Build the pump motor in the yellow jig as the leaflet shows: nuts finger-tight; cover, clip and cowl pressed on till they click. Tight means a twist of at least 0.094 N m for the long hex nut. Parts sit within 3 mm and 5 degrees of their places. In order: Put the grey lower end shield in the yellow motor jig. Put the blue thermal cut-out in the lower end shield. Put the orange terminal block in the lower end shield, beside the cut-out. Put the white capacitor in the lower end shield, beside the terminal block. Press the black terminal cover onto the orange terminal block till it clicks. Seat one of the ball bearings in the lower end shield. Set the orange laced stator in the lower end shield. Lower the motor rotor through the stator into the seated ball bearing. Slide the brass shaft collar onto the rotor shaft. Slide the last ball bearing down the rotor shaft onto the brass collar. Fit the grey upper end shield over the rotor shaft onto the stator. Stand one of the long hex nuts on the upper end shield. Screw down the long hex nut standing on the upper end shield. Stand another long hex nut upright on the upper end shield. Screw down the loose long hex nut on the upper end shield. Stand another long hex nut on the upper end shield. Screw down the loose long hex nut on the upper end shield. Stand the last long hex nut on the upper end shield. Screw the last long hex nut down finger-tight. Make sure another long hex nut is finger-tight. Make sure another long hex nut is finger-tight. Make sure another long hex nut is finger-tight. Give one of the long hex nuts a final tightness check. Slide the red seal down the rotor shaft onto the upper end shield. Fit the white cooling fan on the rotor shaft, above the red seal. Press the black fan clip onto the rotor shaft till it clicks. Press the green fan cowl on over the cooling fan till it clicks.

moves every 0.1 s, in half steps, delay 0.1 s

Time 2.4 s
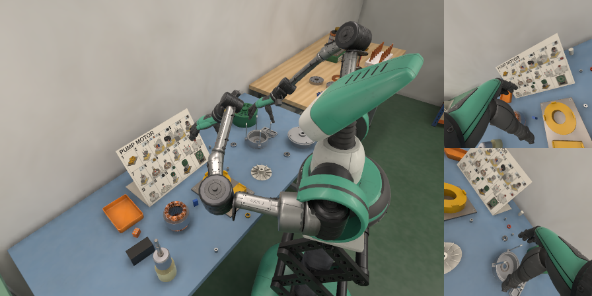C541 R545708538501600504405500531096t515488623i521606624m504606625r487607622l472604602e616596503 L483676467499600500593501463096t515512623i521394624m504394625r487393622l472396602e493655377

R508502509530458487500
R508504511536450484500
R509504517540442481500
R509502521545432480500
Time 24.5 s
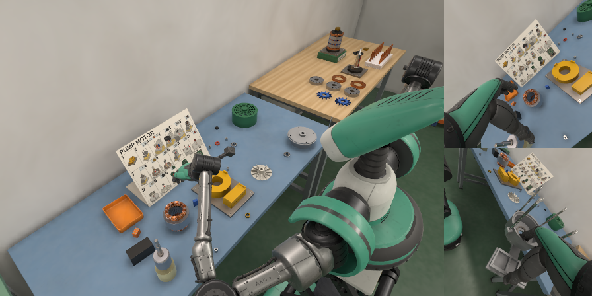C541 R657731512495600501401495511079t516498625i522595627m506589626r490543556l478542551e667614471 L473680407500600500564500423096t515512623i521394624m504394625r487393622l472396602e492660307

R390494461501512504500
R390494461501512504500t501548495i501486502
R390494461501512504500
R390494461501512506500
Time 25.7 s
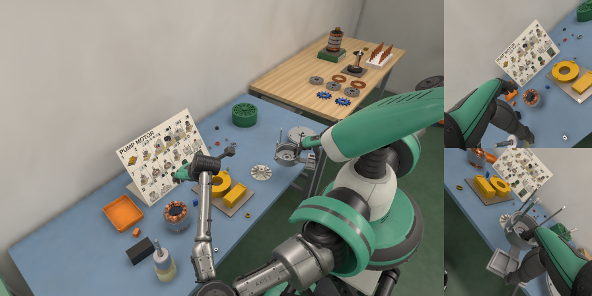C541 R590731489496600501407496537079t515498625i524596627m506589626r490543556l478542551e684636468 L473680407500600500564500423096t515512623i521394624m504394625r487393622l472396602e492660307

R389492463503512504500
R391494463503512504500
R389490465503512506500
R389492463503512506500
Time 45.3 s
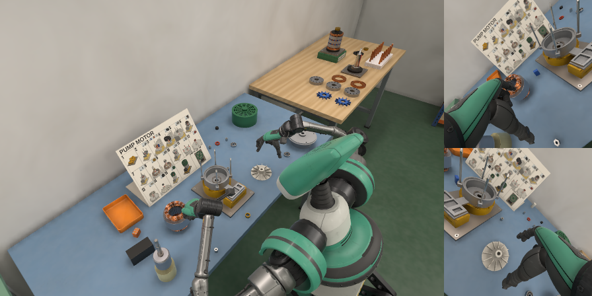C541 R550727498500600500414500551095t515491624i524601626m506602626r490540566l479539560e648713500 L473726406500600500564501423072t515512623i515395624m506457575r490460566l478461560e483717312

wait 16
Li500502501
L499496506500506500500t500494502i500512502
L498494512500514500500t500489501i500517501
L495496521500524500500t500489501
L493500530500532500500t500489500i500510500
L491504534500538500500t500489500i500511500
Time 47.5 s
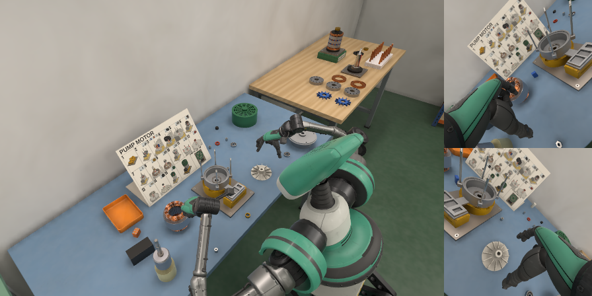C541 R550727498500600500414500551095t515491624i524601626m506602626r490540566l479539560e648713500 L472726409500600500556500417053t515502625i515411625m506457575r490460566l478461560e482719314

L492504536500540500500t500488500i500513500
L492506536500540500500t500489500i500512500
L492504536502538500500t500490500i500505500
L492506536502538500500t500490500i500504500
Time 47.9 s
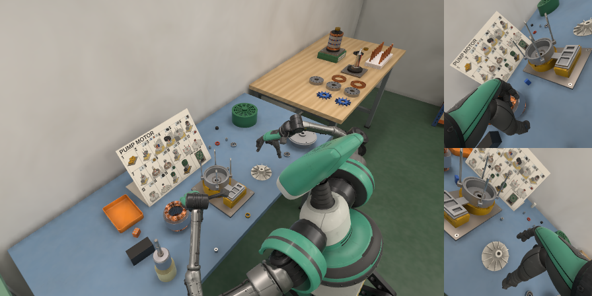C541 R550727498500600500414500551095t515491624i524601626m506602626r490540566l479539560e648713500 L470727416500600500531500405034t515489625i515424625m506457575r490460566l478461560e479724322

L492504536500540500500t500499500i500504500
L492504536500540500500t501486498i502519496m500500498r500499498l501499498
L492504536500540500500t500498500i500501500m500499500r500499500l501500500
L492506536500540500500t500490498i500506498m500499499l500500499
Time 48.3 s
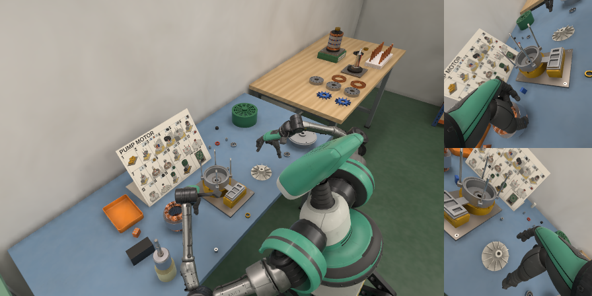C541 R550727498500600500414500551095t515491624i524601626m506602626r490540566l479539560e648713500 L468728424500600500504500400022t515481624i516432625m506457574r490460565l479461559e477727332

L492504536502540500500t499502501i498490502m500500501r500500501l500500501
L492506536500538500500i499494501
L492504536500538502500t500504501
L492504536500540500500
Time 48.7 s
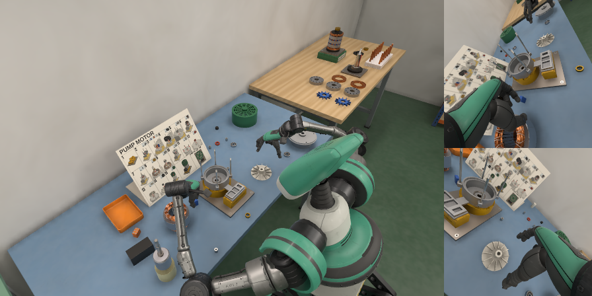C541 R550727498500600500414500551095t515491624i524601626m506602626r490540566l479539560e648713500 L467729431500600500475500403018t515477624i515430625m506457574r490460566l479461559e475729343

L491504534502540500500
L492504536500540500500
L492504536500538502500
L492504536500538500500
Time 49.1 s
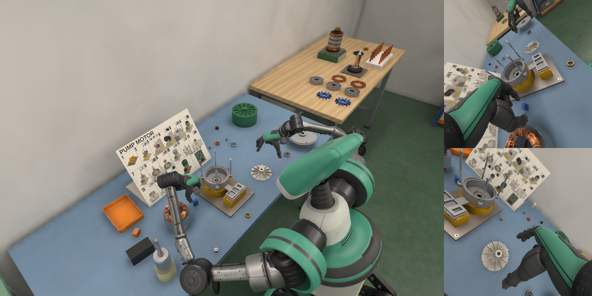C541 R550727498500600500414500551095t515491624i524601626m506602626r490540566l479539560e648713500 L465730438500600500449500414021t515478625i515428625m506457574r490460566l479461560e474727355

L491506534500540500500
L492510536500540500500
L491520534500538502500
L490546528500530502500
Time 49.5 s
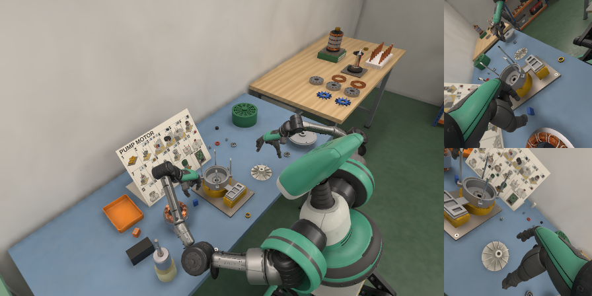C541 R550727498500600500414500551095t515491624i524601626m506602626r490540566l479539560e648713500 L463731446500600499427500432021t515478625i515428625m506457574r490460566l479461560e475723368

L489568518500522502500
L491568508500512500500
L496548501
L498524498
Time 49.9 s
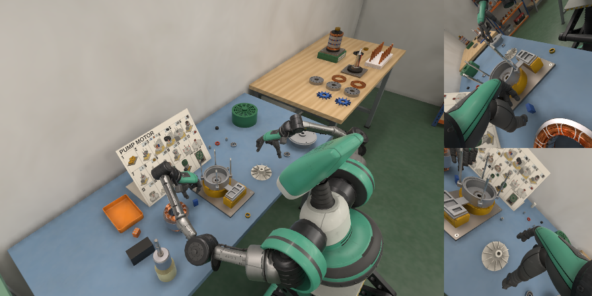C541 R550727498500600500414500551095t515491624i524601626m506602626r490540566l479539560e648713500 L461743450500600499416499445021t515478625i515428625m506457574r490460566l479461560e477724374

R502498500
L500500500
hold
hold
